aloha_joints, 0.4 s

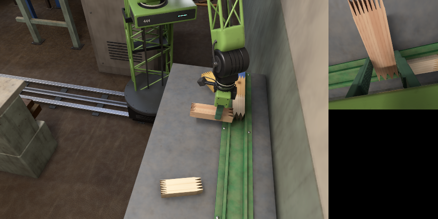R joints -4 47 102 0 31 -59, 871 51 76, -1 0 -100, -89 46 1, 47. Torso joints 726. Base. Camera 1419 -310 793, -64 17 -74, 27 96 -1
[-0.062, 0.827, 1.778, 0.003, 0.543, -1.037, 0.45, 0.726, 0.000, 0.000, 0.000]

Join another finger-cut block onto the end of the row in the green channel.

[-0.088, 0.856, 1.691, -0.002, 0.592, -1.689, 0.32, 0.726, 0.000, 0.000, 0.000]
